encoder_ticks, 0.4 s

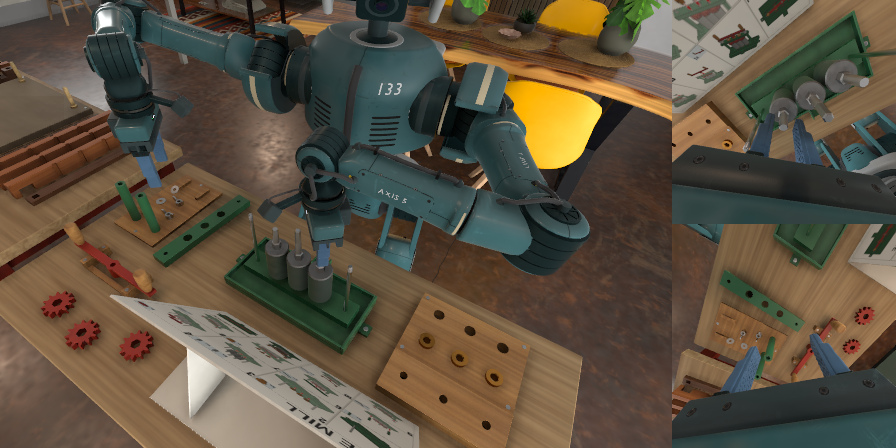R joints 139 73 -122 123 -71 95 -75, 344 -314 1033, -1 0 -100, 84 54 0, 70. L joints 91 24 -82 114 94 -97 36, 358 36 974, 0 0 -100, -82 -58 0, 27. Torso joints 358. Base. Camera 740 201 1475, -66 -24 -72, -38 92 5
3629,2877,655,3450,1245,3133,1189,70,3089,2316,1112,3345,3123,946,2457,27,358,0,0,2048

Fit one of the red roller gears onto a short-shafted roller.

3538,2786,643,3338,1214,3051,1469,70,3117,2362,1147,3369,3172,914,2443,27,358,0,0,2048
